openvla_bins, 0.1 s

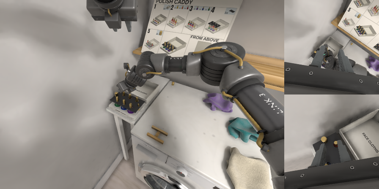R -110 -35 693, -43 21 88, 76 -44 48, 31. L -64 -216 380, 4 -4 100, 100 4 -4, 35. Base. Head -3 41. Camera 557, 0 -75 -66

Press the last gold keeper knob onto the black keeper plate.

139 129 125 134 126 133 71 128 128 128 128 128 128 81 128 128 128 128 128
